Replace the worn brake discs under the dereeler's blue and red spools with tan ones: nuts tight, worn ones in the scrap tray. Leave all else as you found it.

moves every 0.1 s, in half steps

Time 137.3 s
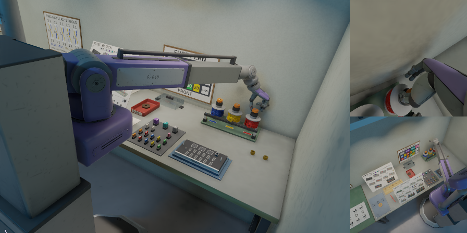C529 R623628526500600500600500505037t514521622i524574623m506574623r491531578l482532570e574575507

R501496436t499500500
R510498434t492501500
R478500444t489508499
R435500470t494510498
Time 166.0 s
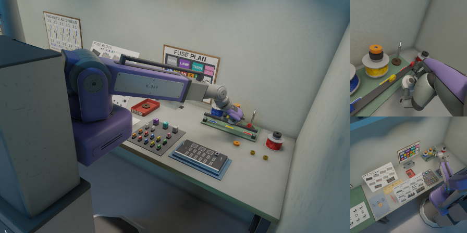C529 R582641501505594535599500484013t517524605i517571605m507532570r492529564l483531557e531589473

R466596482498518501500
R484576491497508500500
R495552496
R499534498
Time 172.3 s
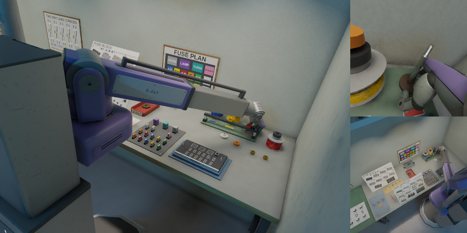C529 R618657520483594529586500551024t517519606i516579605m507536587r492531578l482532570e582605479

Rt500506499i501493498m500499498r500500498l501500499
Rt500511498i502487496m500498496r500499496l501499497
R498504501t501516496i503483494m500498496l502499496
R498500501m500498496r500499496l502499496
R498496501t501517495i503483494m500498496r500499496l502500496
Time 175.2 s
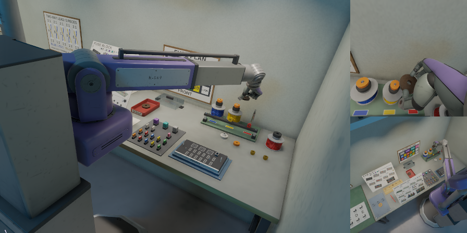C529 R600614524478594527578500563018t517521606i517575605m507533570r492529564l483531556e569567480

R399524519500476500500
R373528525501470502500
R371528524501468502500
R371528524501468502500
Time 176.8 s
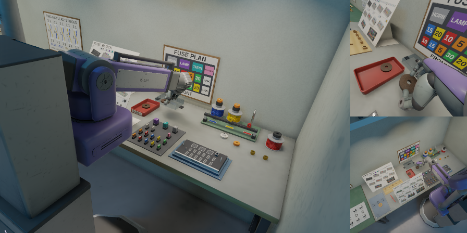C529 R494639545462593500501501600018t517521606i518575605m507533570r492529564l483531556e501587498

R373530525502470503500
R384526522502472503500
R400522521501476502500
R424516517501482502500
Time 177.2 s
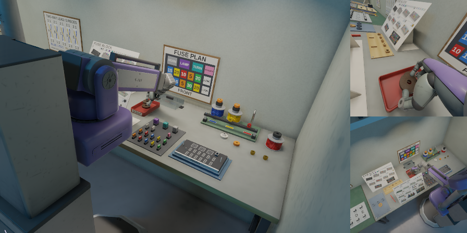C529 R469645549462592492481500598018t517521606i518575605m507533570r492529564l483531556e485592506

R451510510501488502500
R473504504
hold
hold
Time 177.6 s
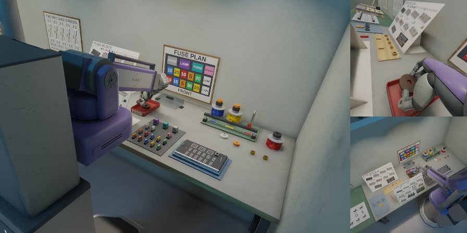C529 R462647551462592491476500597018t517521606i518575605m507533570r492529564l483531556e480594508

Rt502515496i502483492
R502500499
hold
hold
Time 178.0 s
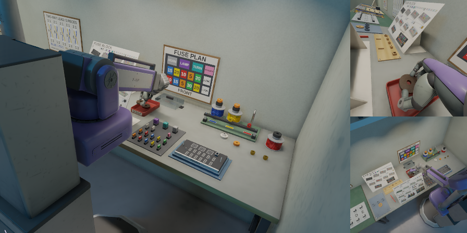C529 R462647551462592491476500597018t518520607i517574604m507533570r492529564l483531556e481594508

hold
hold
R506514501
R507530503
R504540502
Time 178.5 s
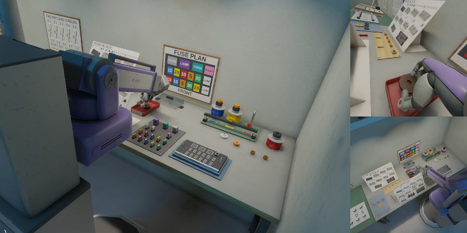C529 R463650551462592491476500597018t518520607i517574604m507533570r492529564l483531556e481597509

R503542500
R502536499
R502524499
hold
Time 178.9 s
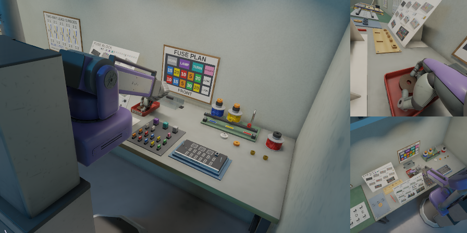C529 R463658552462592491476500597018t518520607i517574604m507533570r492529564l483531556e482603509

hold
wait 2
Rt500513497i502488495
Rt500504499i500496499r500500499
R500494497t500499500i500501500r500499500
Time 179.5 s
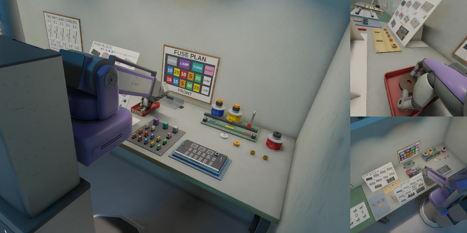C529 R463658552462592491476500597018t518520607i518575604m507533570r492529564l483531556e482603509

R500490497r499500500
R502476499t500498501i500501500r500501500
R500456500i500501500r500501500
R499432498t499498501i499503500m500500502r500500501l500500501
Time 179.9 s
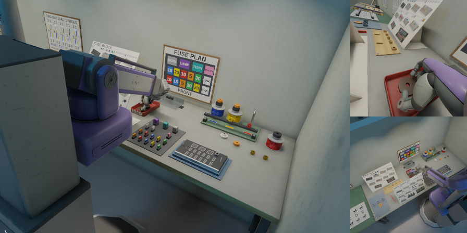C529 R463655552462592491476500597020t518519607i517576605m507533570r492529565l483531557e482599509

R499412498t499499499m500501508r500500503l500499505
R502400499m500501511r500499506l500500509
R498396501t499499499m500502511r499502509l500500506
R489394515500502500500m500503508l500501504
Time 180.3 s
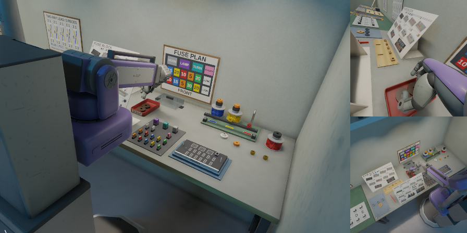C529 R463633552463592491476500597023t517517607i516578604m507534580r492529571l482530564e481583508

R477390533500508500500i500501501m499503506r499502505l500500504
R460404562498514501500r500501504l500502506
R445426585500518503500m500501503
R433440600501522502500l500501502
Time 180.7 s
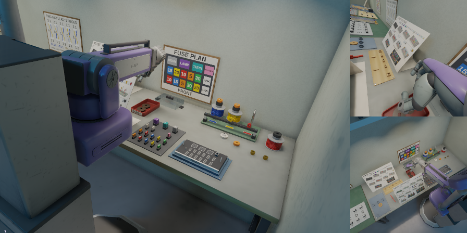C529 R455614564462592493485501599026t516517607i516580605m506536586r491531578l482532569e473567517

R429446601502524499500l500501502
R424452597502524499500
R417458594503526500500
R411466589503526500500l500500501
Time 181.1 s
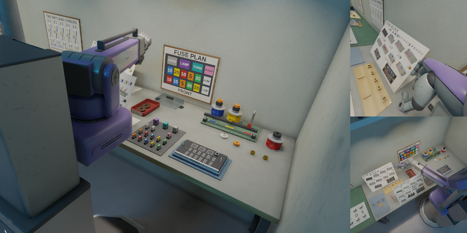C529 R439604585462593500503501600026t516517607i516580605m507537587r492531578l482533570e456558533

R402474583502526499500
R393482577502526499500
R387490572502528499500
R383500562502528499500
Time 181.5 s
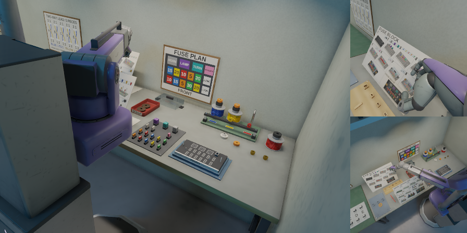C529 R417600603464593506522502598026t516517607i516580605m507537587r492531578l482532570e433555546

R377510551502528499500
R375520541503526500500
R372526530502526499500
R374534519502524499500
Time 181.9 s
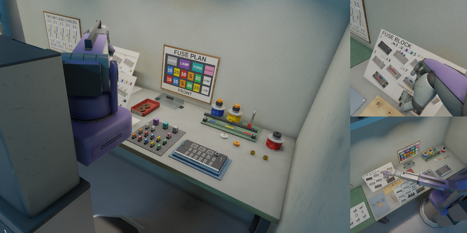C529 R391604612467593513540501591026t516517607i516580605m507537587r492531578l482532570e405558554

R375542509502524499500
R376548501502524499500
R381552493500524500500
R384560481500524500500
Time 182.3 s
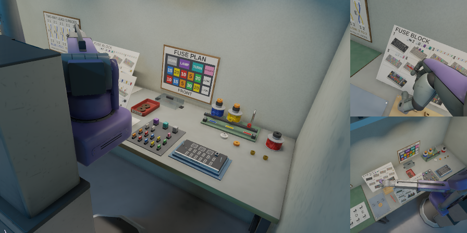C529 R364615614470594519556501583026t516517607i516580605m507537587r492531578l482532570e377567556

R387564471500522500500
R393566462500520500500
R399570456500520500500
R401572452500518500500
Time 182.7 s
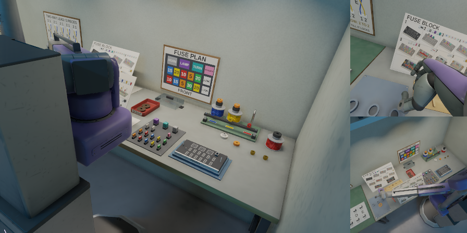C529 R341629607474594524569500573026t516517607i516580605m507537587r492531578l482532570e351580551

R405572451499518498500
R415566455499516498500
R424558460500514500500
R442542470500512500500
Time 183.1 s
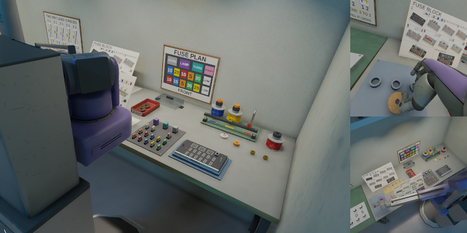C529 R322644597478594527577499564026t516517607i516580605m507537587r492531578l482532570e330593544

R462526480498508501500
R482512488
hold
hold
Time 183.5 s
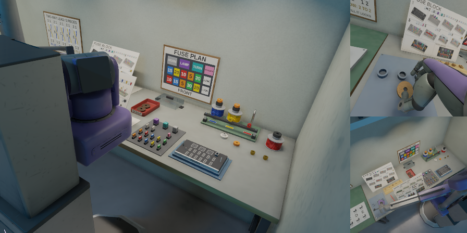C529 R317648595479594527579500561026t516517607i516580605m507537587r492531578l482532570e324596543

R503498500
hold
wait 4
R503498500
hold
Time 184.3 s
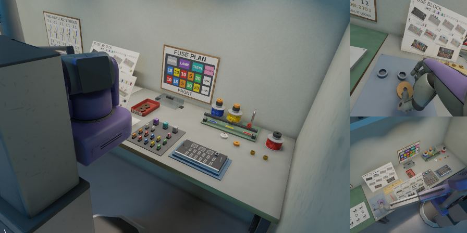C529 R317648595479594527579500561026t516517607i516580605m507537587r492531578l482532570e325596543

hold
hold
R503512498t499496503i499503505
R503526498t499495503
R502536499
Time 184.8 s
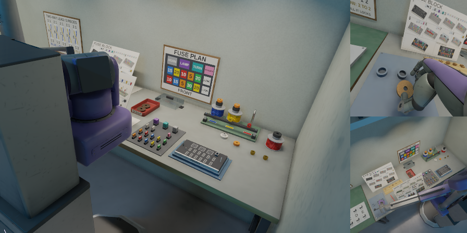C529 R318651595479594527579500561030t516514609i516582609m507537587r492531578l482532570e325599543

R502536499t499498501
R503530498
R502518499
R502508499
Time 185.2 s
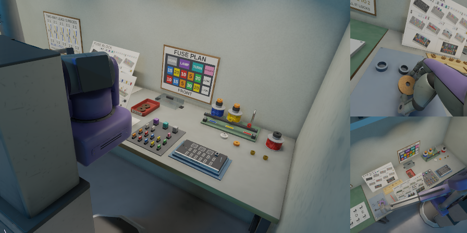C529 R318658595479594527579500561032t515512610i515583610m507537587r492531578l482532570e325605543

hold
R502500499
hold
Rt500502498i500498498
R500502500t501506497i501495495
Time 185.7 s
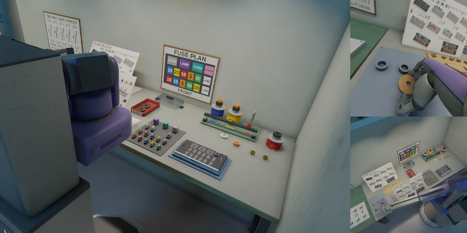C529 R318658595479594527579500561031t516513609i515581609m507537587r492531578l482532570e325605543

R500506500t501506497
R501506502t501505498i501496497
R501506502t499500500i500501500
R501506502t499506499i500494499m500499498r500500498l501500499
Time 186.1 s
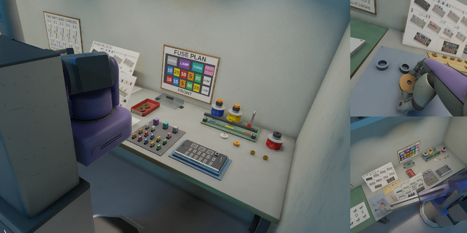C529 R317659595479594527579500561025t517518606i516579606m507537587r492531578l482532570e325606543

Rt500511498i502487497m500498496r500499496l501499496
Rt501516497i503483495m500498496l502499496
Rm500498496r500499496l502499496
R502500499t501518495i502483493m500498496r500499496l502500496
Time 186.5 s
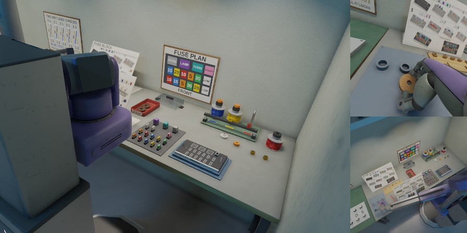C529 R317659595479594527579501561022t516518606i517576606m507534582r492530574l483531565e325606543

R503496500m500498496r500499496l501499496
R503494500m500499496r500499496l501499496
R502492499i502486495m500499496r500499496l500499496
R502488499m500499496r500499496
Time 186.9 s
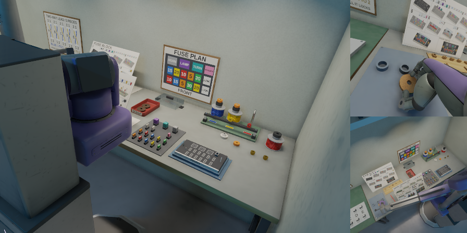C529 R317658595479594527579500561018t516520606i517575605m507532577r492529570l484530560e325605543

R502482499m500499496r500499496l500500498
R502468499t502513496i502487495m500499496r500499496l500501498
R500454500t501508497i501492497m500500496r500500496
R502428499t501506498i501494498l500501498
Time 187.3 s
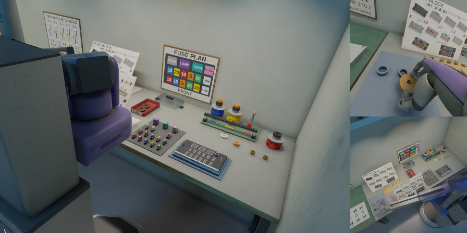C529 R317650595479594527579500561018t517520606i517575605m507532572r492528566l483531557e325600543

R502406499m500501498r500500497
R502384499m500501498r500500497
R502374499t500508498i501492497r500501498
R503368500t501510498i502490496l501500501
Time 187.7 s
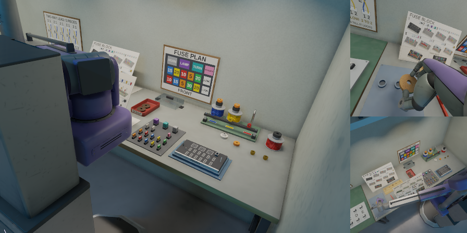C529 R317626595479594527579500561018t517520606i517575605m507533570r492529564l483531556e325580543

R507368500t501511497i502488495
R527374501t501513497i502487495
R553388499t501515496i503485494
R588418500502502499500i503485493
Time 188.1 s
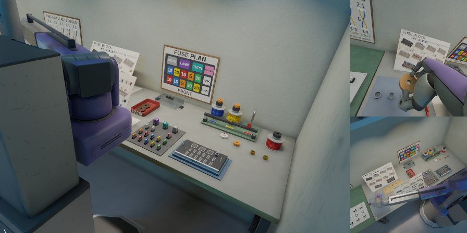C529 R325601595479594527579500561018t517521606i517575605m507533570r492529564l483531556e331557542

R615452500t501516495i503483493
R629484503500502500500
R633502502
R634510499
